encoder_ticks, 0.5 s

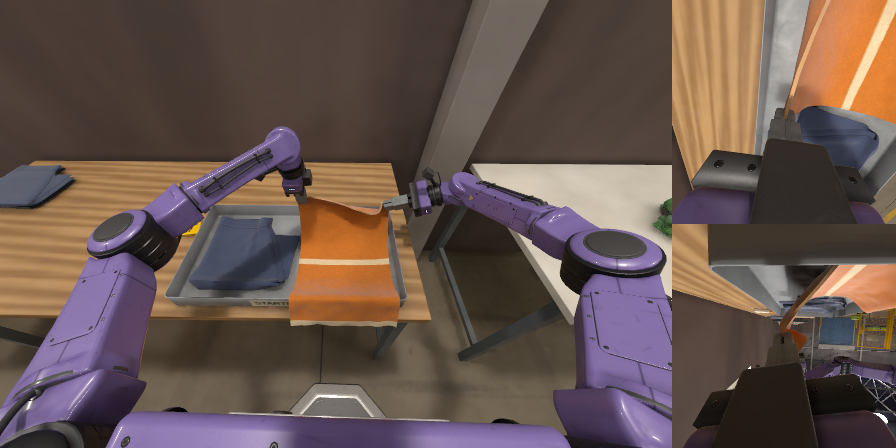R joints 93 38 61 59 20 -72 86, 645 -150 147, 9 90 -42, -98 0 -21, 3. L joints 87 26 99 69 -68 -102 -16, 648 121 166, 20 -8 -98, -98 0 -20, 3. Torso joints 731. Base. Camera 128 2 644, 66 2 -75, 3 -100 0
3110,2477,2745,2714,2270,1226,3021,3,3040,2339,3171,2837,1278,887,1870,3,731,0,0,2048

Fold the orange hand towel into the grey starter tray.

3100,2474,2738,2714,2265,1237,3005,0,3028,2345,3161,2847,1261,911,1865,0,731,0,0,2048
